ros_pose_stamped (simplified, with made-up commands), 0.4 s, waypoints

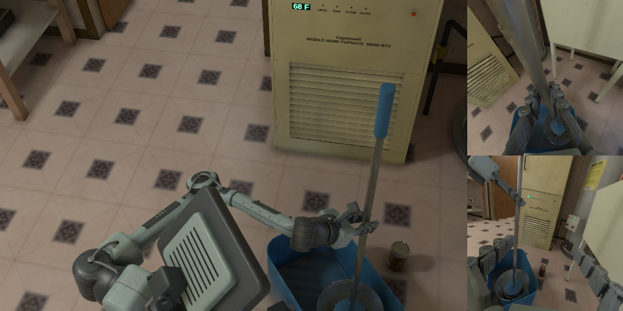R 370 -482 683, 89 44 -7, 44 -90 -2, 116. L 519 -270 742, 74 -38 -56, -46 -89 0, 17. Camera -236 -427 1898, 53 37 -76, 49 -87 -9
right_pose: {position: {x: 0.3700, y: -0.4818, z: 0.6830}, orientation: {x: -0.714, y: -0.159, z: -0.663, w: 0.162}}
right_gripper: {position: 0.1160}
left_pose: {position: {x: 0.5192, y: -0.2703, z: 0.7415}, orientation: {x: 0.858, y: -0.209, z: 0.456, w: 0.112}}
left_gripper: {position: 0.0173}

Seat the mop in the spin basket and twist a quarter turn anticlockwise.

right_pose: {position: {x: 0.3702, y: -0.4822, z: 0.6816}, orientation: {x: -0.714, y: -0.158, z: -0.662, w: 0.162}}
left_pose: {position: {x: 0.5211, y: -0.2678, z: 0.7345}, orientation: {x: 0.872, y: -0.152, z: 0.458, w: 0.077}}
left_gripper: {position: 0.0000}
